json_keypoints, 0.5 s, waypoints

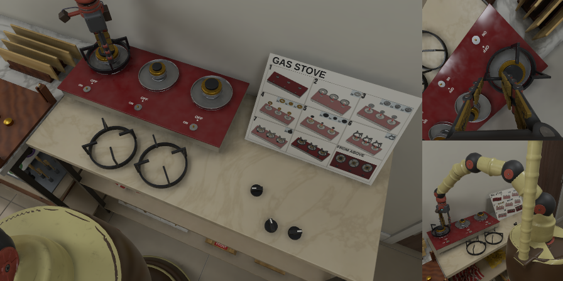R 708 305 1022, 0 1 -100, 72 69 0, 46. Base. Camera 111 -328 1790, 46 20 -87, 38 -92 -1
{"arm": {"points": [708.0, 304.6, 1142.0, 683.9, 282.5, 1021.9, 731.7, 328.0, 1022.1]}, "base": [0.0, 0.0, 0.000]}

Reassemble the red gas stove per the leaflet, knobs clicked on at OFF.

{"arm": {"points": [706.9, 303.9, 1126.4, 691.4, 289.5, 1006.1, 724.6, 321.7, 1006.8]}}
